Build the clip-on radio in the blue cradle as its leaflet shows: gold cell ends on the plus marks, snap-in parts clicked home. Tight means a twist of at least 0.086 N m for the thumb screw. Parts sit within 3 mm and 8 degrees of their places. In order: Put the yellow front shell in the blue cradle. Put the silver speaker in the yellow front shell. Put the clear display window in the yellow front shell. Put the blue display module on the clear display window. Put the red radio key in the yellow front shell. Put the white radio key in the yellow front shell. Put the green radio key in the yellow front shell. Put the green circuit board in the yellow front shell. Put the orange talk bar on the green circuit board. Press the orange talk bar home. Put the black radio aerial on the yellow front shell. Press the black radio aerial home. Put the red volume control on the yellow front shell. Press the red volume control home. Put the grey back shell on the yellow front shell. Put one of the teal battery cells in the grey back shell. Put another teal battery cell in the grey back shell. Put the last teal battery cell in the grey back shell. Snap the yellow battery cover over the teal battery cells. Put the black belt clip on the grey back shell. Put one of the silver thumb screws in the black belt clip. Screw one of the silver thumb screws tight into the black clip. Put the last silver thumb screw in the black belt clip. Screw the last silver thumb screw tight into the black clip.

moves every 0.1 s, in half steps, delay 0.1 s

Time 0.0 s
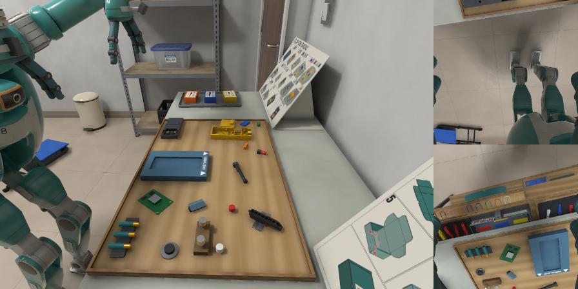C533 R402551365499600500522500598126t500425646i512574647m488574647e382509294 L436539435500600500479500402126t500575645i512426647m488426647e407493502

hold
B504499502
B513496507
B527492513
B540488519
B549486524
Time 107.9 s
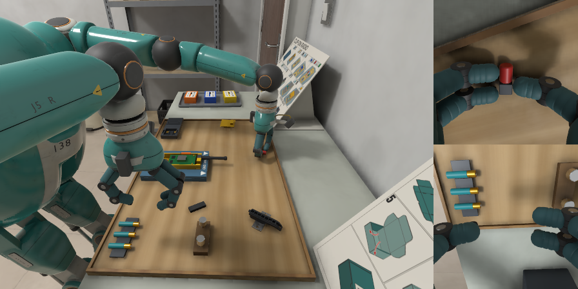C533 R471582324499600500600501498045t500468629i512531631m488530631e433524259 L537607402501600502459502409010t500514629i512487631m488487631e467538427

Lt500500499i500501499m500501499
Lt500498498i500502498m500502498
Lt500494497i500502498m500502498
hold
Li500503499m500504499
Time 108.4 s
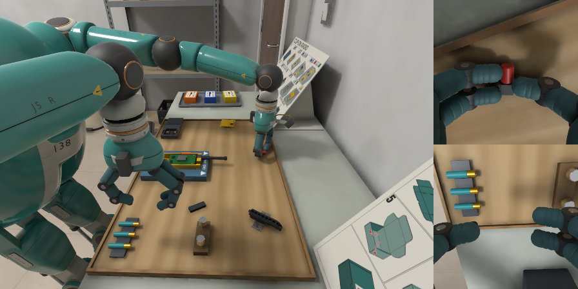C533 R471582324499600500600501498045t500468629i512531631m488530631e433524259 L537607402501600502459502409008t500514629i512489630m488489630e467538427

Li500504498m500504498
Lm500505498
Lt500495498
hold
L500498500
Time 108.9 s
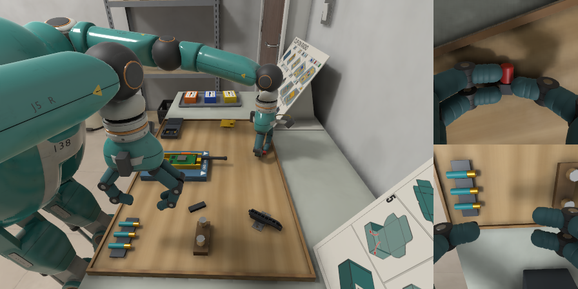C533 R471582324499600500600501498045t500468629i512531631m488530631e433524259 L537607402501600502459502409007t500513629i512489631m488489631e467538427

L500496500
L496488499500498500500
L489476495502496499500
L474466488505494497500
L452466478507490498500
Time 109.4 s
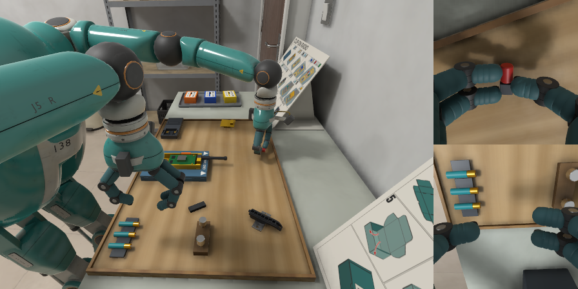C533 R471582324499600500600501498045t500468629i512531631m488530631e433524259 L535604401502600503461503408007t500513629i512489631m488489631e468535431

L437470472509486498500
L419476462511482499500e500456529
L401482453513478498500
L390488447515474498500
L386498446517472499500
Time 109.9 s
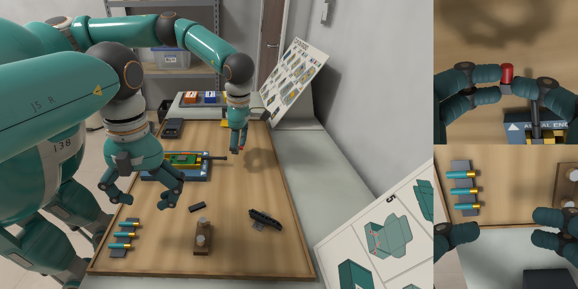C533 R471582324499600500600501498045t500468629i512531631m488530631e433524259 L514597391503599513476513404007t500513629i512489631m488489631e469524442

L399502452516476501500
L412504458514480502500
L439500472508486500500
L469500485504492501500
L487500494
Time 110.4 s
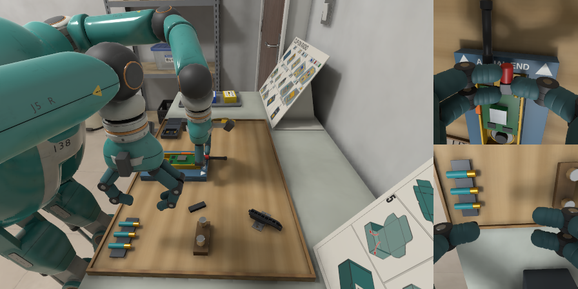C533 R471582324499600500600501498045t500468629i512531631m488530631e433524259 L492597381501597524494524403007t500513629i512489631m488489631e468520435

hold
hold
L501506498499500504500
L501510498498500508500
L500510500
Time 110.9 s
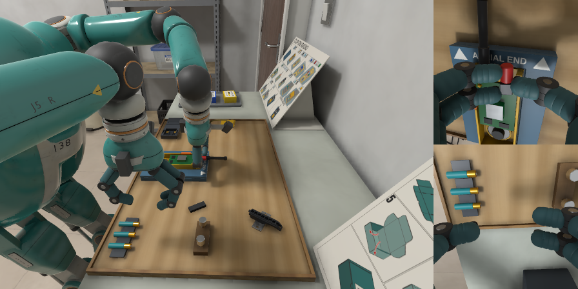C533 R471582324499600500600501498045t500468629i512531631m488530631e433524259 L491598380498597524494524403007t500513629i512489631m488489631e468520434

L500508500
L500506500
L500504500
L501502498
hold
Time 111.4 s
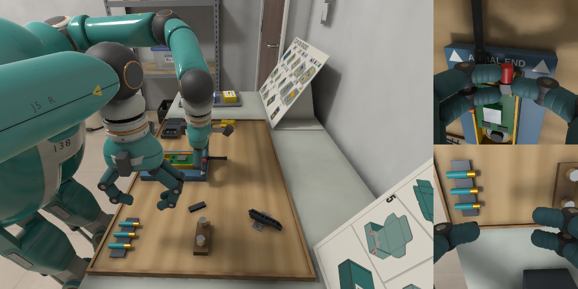C533 R471582324499600500600501498045t500468629i512531631m488530631e433524259 L491600380497597524494523403007t500513629i512489631m488489631e468522434

L501500498
hold
L500502500487500501500
L499504502475500501500
L500506506468500501500
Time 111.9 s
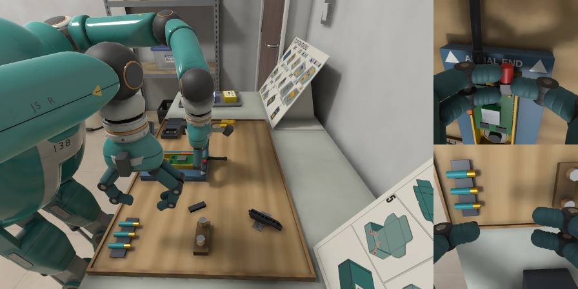C533 R471582324499600500600501498045t500468629i512531631m488530631e433524259 L491600380497598518494517402007t500513629i512489631m488489631e468522435

L500504506468500501500
L501502504479500502500
hold
L500500500500500500500
hold
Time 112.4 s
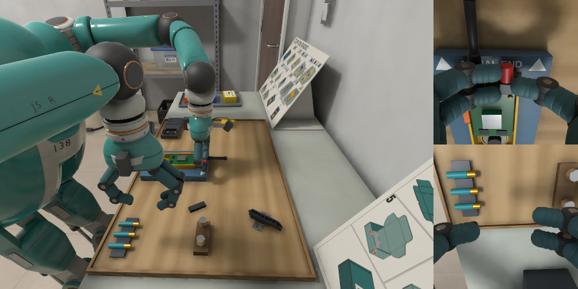C533 R471582324499600500600501498045t500468629i512531631m488530631e433524259 L491601380496600499494499400007t500513629i512489631m488489631e468524448

L500500500t500497499i500503499m500504498
Lt500499499i500501499m500501499
Lt500501500i500499500m500499500
Lt500502500i500498500m500498500
Lt500503500i500496500m500497500
